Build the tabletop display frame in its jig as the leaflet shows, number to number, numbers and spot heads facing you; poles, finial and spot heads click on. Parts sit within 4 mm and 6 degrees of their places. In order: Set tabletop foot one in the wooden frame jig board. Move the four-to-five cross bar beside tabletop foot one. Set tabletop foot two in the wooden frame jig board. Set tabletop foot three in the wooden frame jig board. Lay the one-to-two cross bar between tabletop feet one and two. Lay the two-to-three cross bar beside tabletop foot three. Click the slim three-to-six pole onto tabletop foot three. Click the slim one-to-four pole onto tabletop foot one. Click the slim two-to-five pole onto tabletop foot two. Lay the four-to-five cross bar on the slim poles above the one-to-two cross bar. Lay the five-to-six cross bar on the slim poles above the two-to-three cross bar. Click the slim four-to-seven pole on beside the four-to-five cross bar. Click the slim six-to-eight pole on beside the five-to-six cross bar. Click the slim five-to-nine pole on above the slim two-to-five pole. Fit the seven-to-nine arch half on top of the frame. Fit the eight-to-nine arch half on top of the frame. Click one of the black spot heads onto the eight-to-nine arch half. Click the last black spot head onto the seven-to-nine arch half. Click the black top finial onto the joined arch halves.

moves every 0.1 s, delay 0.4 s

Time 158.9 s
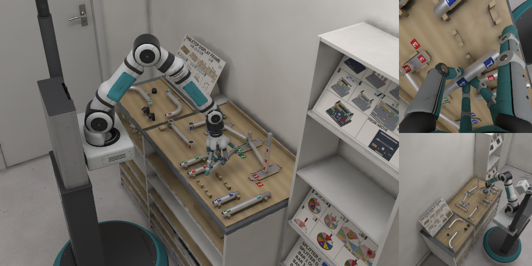C538 R525848656523597500440514579019t500481646i599468641m508514646r491514645l408470644e446706646

R499493521506499491500
R499492526507498489500t500532476i501500499m491472481r509475483
R497489538511497485500
R497486548515496483500
R497485555518495481500
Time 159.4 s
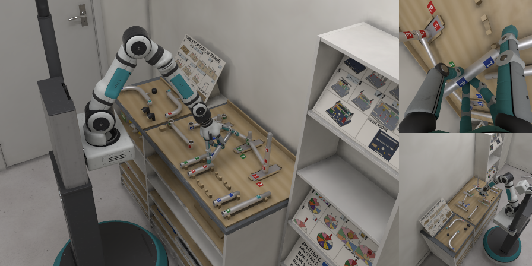C538 R525843671543590511441519578019t500481646i599468641m508514646r491514645l410471645e441704648

R498484559520495480500
R498483560522494481500r508475483
R499482561523493483500
R499483562523493484500
R499484561522492485500m492472481r507475483
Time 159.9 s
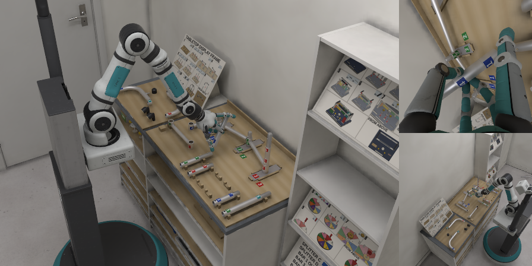C538 R525837693564570532441517579019t500481646i595469643m509514646r491514645l411471645e439704653

R499489554518492488500
R499495544514493491500
R500503527508496495500
R500509511504498498500m493472482r506475484
R500507502
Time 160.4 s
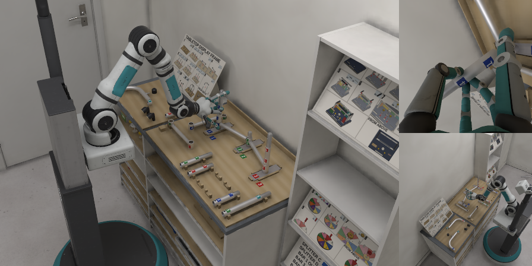C538 R524827727574530560436504577019t500481646i595469643m509514646r491514645l411471645e447713668

hold
R499499499
hold
Rm494471482r505475484
hold
